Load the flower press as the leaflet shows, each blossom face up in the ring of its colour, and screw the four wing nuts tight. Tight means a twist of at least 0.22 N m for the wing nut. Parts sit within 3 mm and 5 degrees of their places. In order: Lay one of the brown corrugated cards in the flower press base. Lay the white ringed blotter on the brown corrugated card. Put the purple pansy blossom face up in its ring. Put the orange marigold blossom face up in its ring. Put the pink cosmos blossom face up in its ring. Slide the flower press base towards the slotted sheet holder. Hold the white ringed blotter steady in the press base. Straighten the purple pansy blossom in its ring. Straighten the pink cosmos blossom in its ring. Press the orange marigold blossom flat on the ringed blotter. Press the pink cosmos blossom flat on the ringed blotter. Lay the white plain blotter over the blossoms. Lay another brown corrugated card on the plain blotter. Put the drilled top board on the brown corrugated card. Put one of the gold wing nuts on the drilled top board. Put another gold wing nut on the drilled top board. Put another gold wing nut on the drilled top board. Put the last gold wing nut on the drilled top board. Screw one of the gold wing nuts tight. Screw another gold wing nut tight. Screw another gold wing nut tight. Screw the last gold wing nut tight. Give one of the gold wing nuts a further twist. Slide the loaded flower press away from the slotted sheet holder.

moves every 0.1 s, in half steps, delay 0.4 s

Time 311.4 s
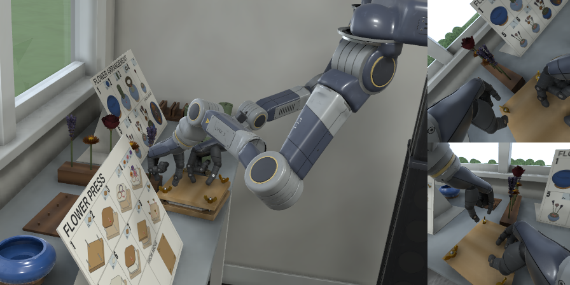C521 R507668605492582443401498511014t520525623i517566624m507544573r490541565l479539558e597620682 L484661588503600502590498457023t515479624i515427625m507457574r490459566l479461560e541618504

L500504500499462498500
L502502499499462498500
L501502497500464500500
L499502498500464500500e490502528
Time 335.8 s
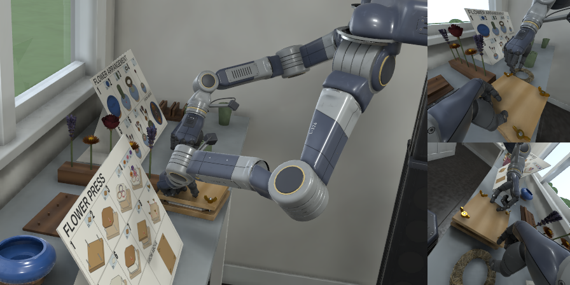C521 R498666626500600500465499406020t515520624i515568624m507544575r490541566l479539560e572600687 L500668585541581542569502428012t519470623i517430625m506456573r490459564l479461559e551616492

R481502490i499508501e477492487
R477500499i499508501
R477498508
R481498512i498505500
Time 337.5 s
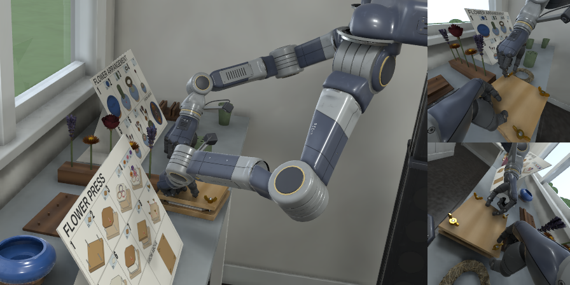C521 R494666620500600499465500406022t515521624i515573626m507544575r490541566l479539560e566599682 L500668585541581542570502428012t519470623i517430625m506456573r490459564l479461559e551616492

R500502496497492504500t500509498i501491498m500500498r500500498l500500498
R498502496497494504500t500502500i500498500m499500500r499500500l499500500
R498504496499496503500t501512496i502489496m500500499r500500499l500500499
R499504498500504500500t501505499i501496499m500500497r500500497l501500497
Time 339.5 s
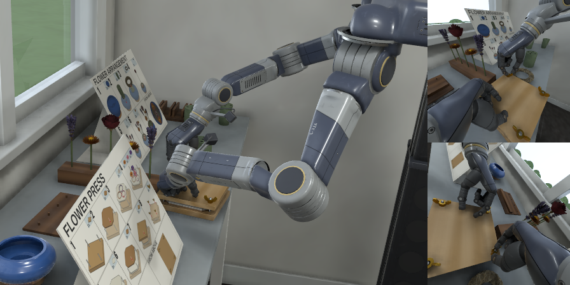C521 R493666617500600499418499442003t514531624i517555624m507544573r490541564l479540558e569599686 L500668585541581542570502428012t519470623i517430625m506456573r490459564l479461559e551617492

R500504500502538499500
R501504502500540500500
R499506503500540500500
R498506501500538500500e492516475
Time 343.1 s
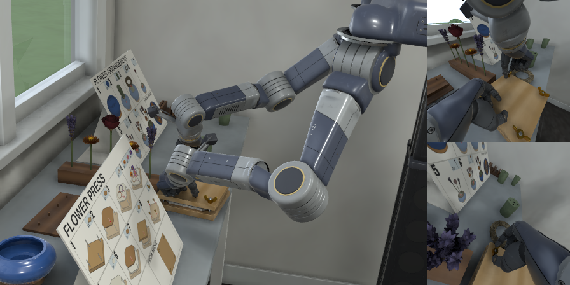C521 R493667618487599499530504595008t511529624i517561625m507544573r490541564l479540558e554611636 L500668585541581542569502428012t519470623i517430625m506456573r490459564l479461559e551617492

R503500501500494500500t504500500i498504500r500499501
R503500501500486500500t504495500i498508500m500500501l500499501
R501500502500476500500t504492500i499511500r500500501
R501498502500468500500t504492500i499511500m500500501
R501496502500464500500t502493500i499507500e511508535
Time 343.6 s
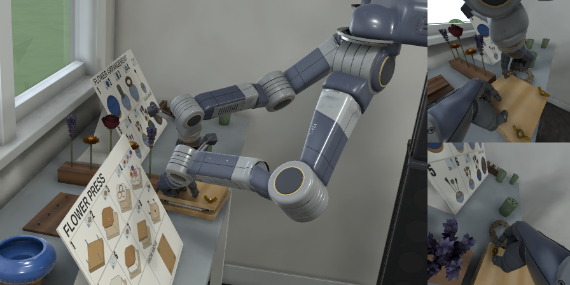C521 R493667618487599500532504595008t511529624i517561625m507544573r490541564l479540558e554610636 L500668585541581542569502428012t519470623i517430625m506456573r490459564l479461559e551617492

R500492500500462500500t501497500i500502500
R500484500499460498500t500499500
R501476502499462498500t500501500
R498476501503464496500
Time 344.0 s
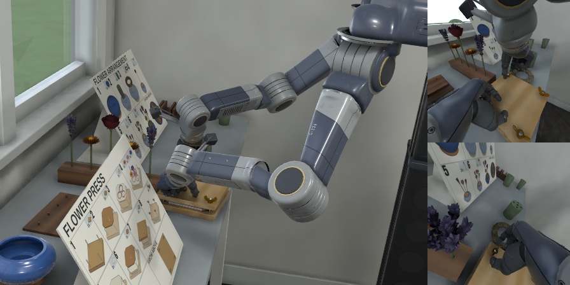C521 R493666618487599498516504599020t515522624i515571625m507544574r491540566l478539559e556613640 L500668585541581542569502428012t519470623i517430625m506456573r490459564l479461559e551617492

R497482499506464495500
R497490499508464494500
R498498501508464494500
R498502501508462494500e503494523
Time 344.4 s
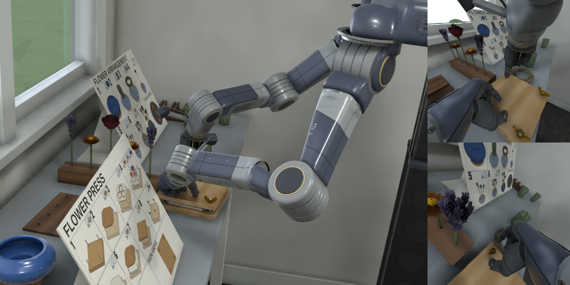C521 R493663618489599494487504599024t515519624i515574625m507544574r491540566l478539559e558614648 L500668585541581542570502428012t519470623i517430625m506456573r490459564l479461559e551617492

R500502500506462495500
R500500500503462496500
R500500500500462496500
R498500501501462497500
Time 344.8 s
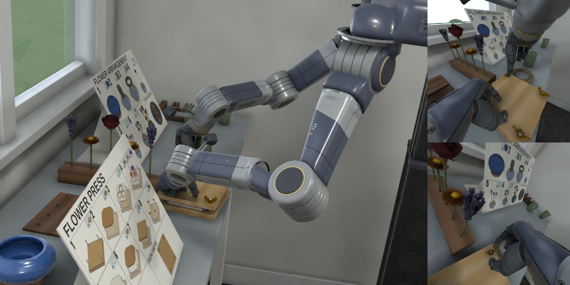C521 R493661618495600497461500592023t515520624i515573625m507544574r491540566l478539559e559614652 L500668585541581542570502428012t519470623i517430625m506456573r490459564l479461559e551617492

R500500500502462499500e512496532
R500500500500462500500
R500500500500462500500
R502500499499462498500
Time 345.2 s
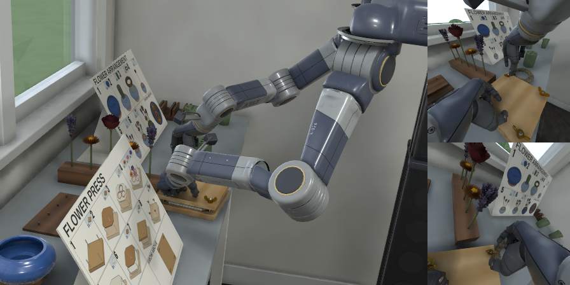C521 R493661618499600499436500577023t515520624i515573625m507544574r491540566l478539559e561613658 L500668585541581542570502428012t519470623i517430625m506456573r490459564l479461559e552616492

R500500500500462500500
R500500500500462500500e516494535
R500500500498462501500
R501500502498462501500
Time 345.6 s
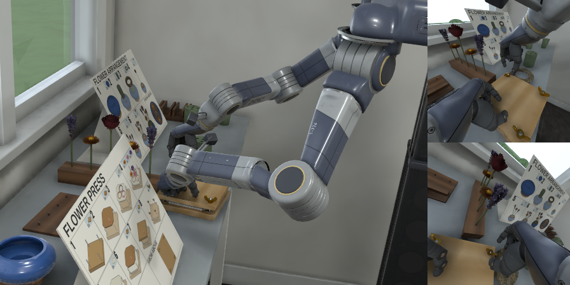C521 R493661618500600500417499555023t515520624i515573625m507544574r491540566l478539559e564613665 L500668585541581542570502428012t519470623i517430625m506456573r490459564l479461559e552616492

R500500500500462500500
R500500500500462500500
R500500500500462500500e509482529
R500500500500462500500
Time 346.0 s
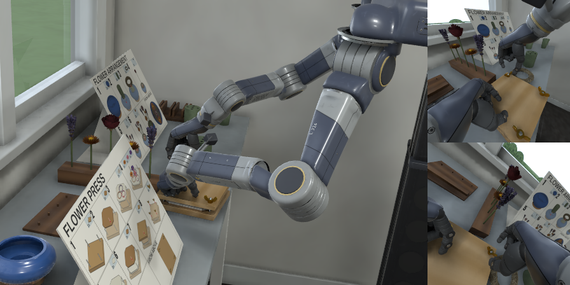C521 R493661617500600500404500529023t515520624i515573625m507544574r491540566l478539559e568612672 L500668585541581542570502428012t519470623i517430625m506456573r490459564l479461559e551617492

R500500500499462498500
R501500502499462498500
R501498502498462501500
R500498500498462501500e498472522
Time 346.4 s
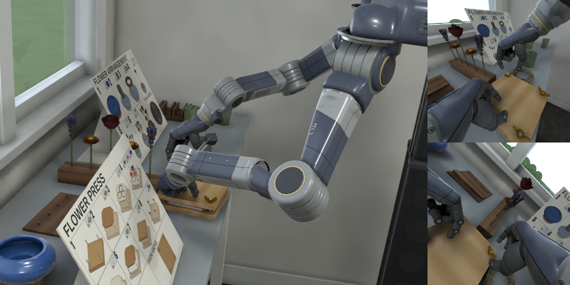C521 R493661617500600500400500500023t515520624i515573625m507544574r491540566l478539559e571610678 L500668585541581542570502428012t519470623i517430625m506456573r490459564l479461559e551617492

R500500500500462500500
R500500500500462500500
R502502499498460501500
R500502500498460501500
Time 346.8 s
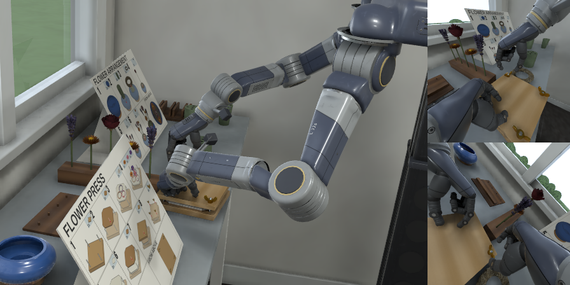C521 R493661617500600500404500471023t515520624i515573625m507544574r491540566l478539559e572605683 L500668585541581542570502428012t519470623i517430625m506456573r490459564l479461559e551617492

R500502500499462503500
R502504499499462503500
R500504500499462503500
R500502500499460503500
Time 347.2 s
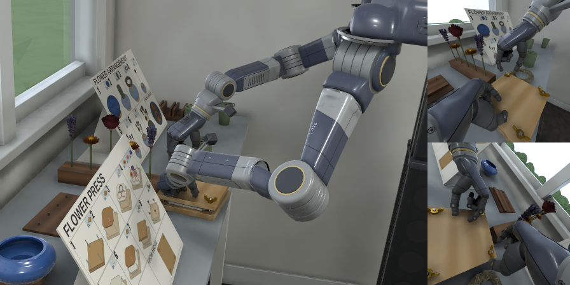C521 R493661617500600500417499445023t515520624i515573625m507544574r491540566l478539559e570600686 L500668585541581542570502428013t519471623i517430625m506456573r490459564l479461559e551616492

R503502501497460504500e493504490
R503504501498462505500
R502504499500462504500
R502504499500460504500
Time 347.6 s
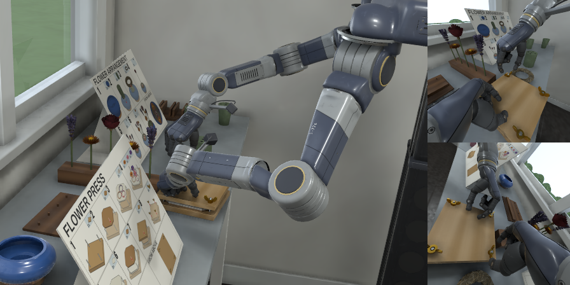C521 R493662617498600499436498423023t515520624i515573625m507544574r491540566l478539559e569598686 L500668585541581542570502428013t519471623i517430625m506456573r490459564l479461559e552616492

R503502501498462505500
R503502501499462507500
R501504502501462506500
R500504500501462506500
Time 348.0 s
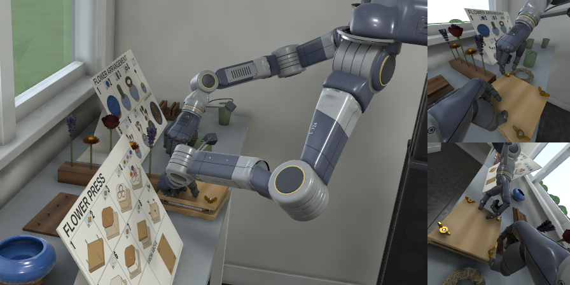C521 R493662617495600497461496408023t515520624i515573625m507544574r491540566l478539559e567600683 L500668585541581542570502428013t519471623i517430625m506456573r490459564l479461559e552616492

R500502500501462506500e474490480
R500502500501462506500
R501502502502466504500
R501502502503474501500
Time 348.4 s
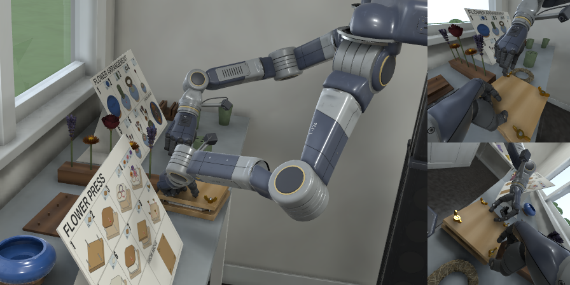C521 R493663617492600495489494401023t515520624i515573625m507544574r491540566l478539559e564601679 L500668585541581542570502428013t519471623i517430625m506456573r490459564l479461559e552616492

R500502500503484501500
R502500499501492502500
hold
R500500500
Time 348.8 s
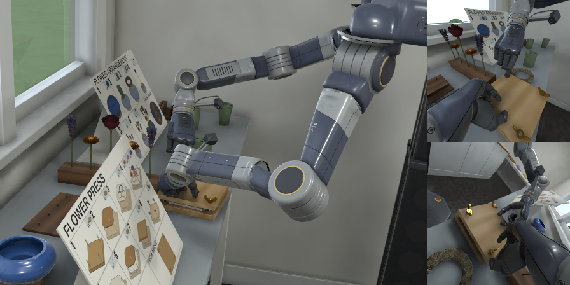C521 R493663617490599493517495402023t515520624i515573625m507544574r491540566l478539559e559599675 L500668585541581542570502428013t519471623i517430625m506456573r490459564l479461559e551616492

hold
hold
Rt500504500i500497500
Rt500511500i500489500
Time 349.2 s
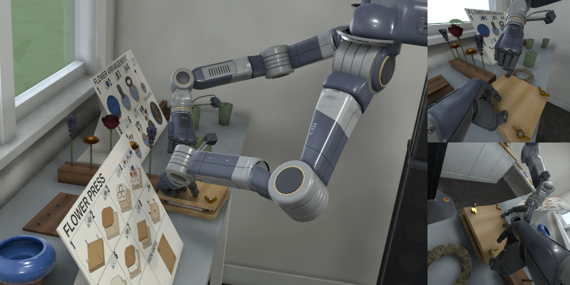C521 R493663617489599493525496403023t515520624i515573625m507544574r491540566l478539559e557598673 L500668585541581542570502428013t519471623i517430625m506456573r490459564l479461559e552616492

Rt500510498i501491498m500500499
Rt500502500i500499500m500500501
Rt500501500i500499500m500500501
Rt501516496i502484496m500500499r500500499l501501499
Rt499501500i499499500m499500500r499500500l501500500
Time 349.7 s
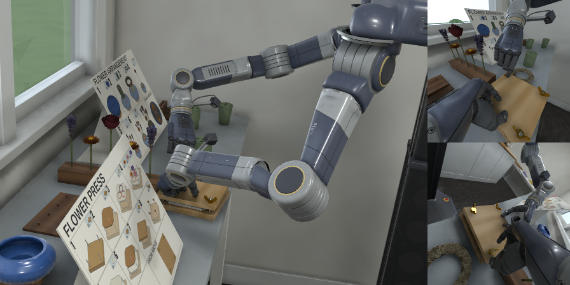C521 R493664617489599493524496403017t516524625i515570625m507544574r491540566l478539559e557598673 L500668585541581542570502428013t519471623i517430625m506456573r490459564l479461559e552616492

Rt500505499i500497499
R500502500t502515495i502487495m500500498r500500498l500500499
R500504500t500501500i500499500m501500500r500500501l500500501
R502506499t501509497i501491497m500500498r500500498l500501498
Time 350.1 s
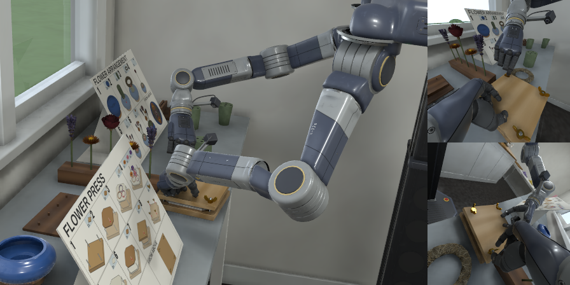C521 R493664617489599493524496403000t516536622i517557623m507544574r490540565l479539559e557598673 L500668585541581542570502428013t519471623i517430625m506456573r490459564l479461559e552616492

R502508499t499489503i498509503m500500502r500500501l500500501
R500508500r500500501
R500506500t499489503
R501506502t500493502
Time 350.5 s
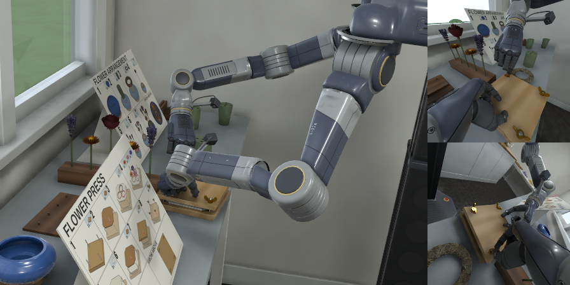C521 R493664617489599493524496403000t516540622i517555623m507544573r490540565l479539559e557598673 L500668585541581542570502428013t519471623i517430625m506456573r490459564l479461559e552616492

R500506500t500498500
R500506500500502500500
R502504499499508498500t500501500
R500502500499518498500
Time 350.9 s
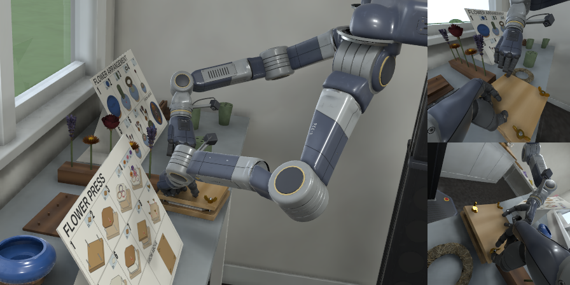C521 R493666617489599493524496403006t515531624i515562625m506544575r490540566l479539559e557599672 L500668585541581542570502428013t519471623i517430625m506456573r490459564l479461559e552617492

R500500500498528496500e517504520
R500500500497534495500
R500500500499538494500
R502500499500538496500
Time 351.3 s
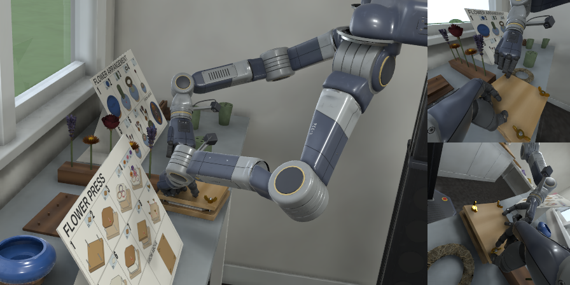C521 R493667617490599493520495402008t515530624i515562625m506544575r490540566l479539559e558600672 L500668585541581542570502428013t519471623i517430625m506456573r490459564l479461559e552616492

R500498500500538496500
R500500500499538494500e516500519
R499500498499538494500t503501499i500501500
R499500498502538495500
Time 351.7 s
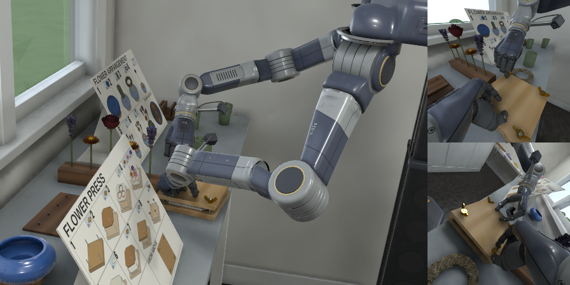C521 R493667617492600495494494400007t514530625i515562625m506544575r490540566l479539559e562601677 L500668585541581542570502428013t519471623i517430625m506456573r490459564l479461559e552616492

R498500501502538495500t506502499
R498498501500538496500t507503500i499501501
R500498500501540497500t505506499i499498499m500500499e506486515
R500500500501540497500t505512497i501491497m500500497r500500497l500500498
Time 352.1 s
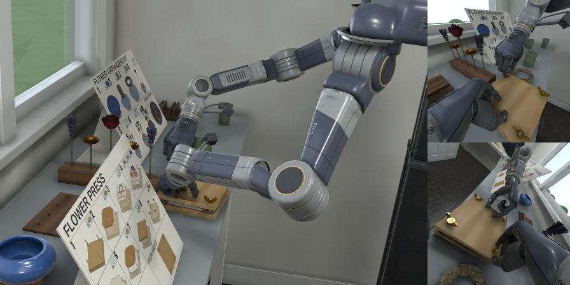C521 R493667617495600496466495406009t511529624i516562625m506544575r490540566l479539559e566602681 L500668585541581542570502428013t519471623i517430625m506456573r490459564l479461559e552616492

R498500501501540497500t505517495i501486495l501500497
R498498501501540497500t507516496i501488496m500500497r500500497
R499498503501540497500t507515496i501486496m500500497r500500497l501501497
R499498503501540497500t508512497i502489496m500500497r500500497
